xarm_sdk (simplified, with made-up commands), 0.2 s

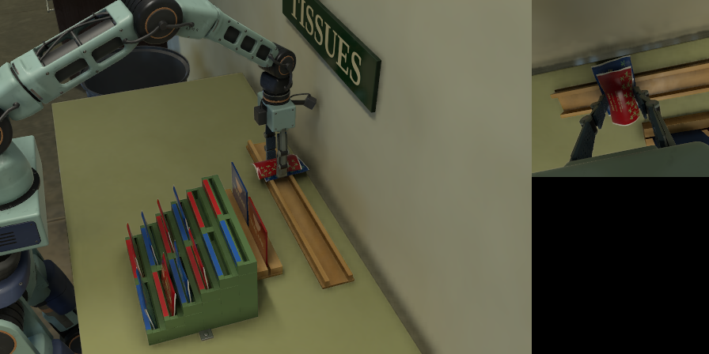R 638 155 46, 0 0 -100, 6 -100 0, 57. Base. Camera 218 -1031 971, 25 75 -61, 95 -32 -1
arm.set_servo_cartesian([637.9, 155.2, 46.5, 179.7, -0.1, 3.6])
arm.set_gripper_position(352)
base.move(0.0, 0.0, 0.0)

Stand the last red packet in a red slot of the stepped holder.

arm.set_servo_cartesian([637.3, 154.9, 54.5, 179.8, 0.0, 3.6])
arm.set_gripper_position(350)
base.move(-0.2, -0.2, 0.0)
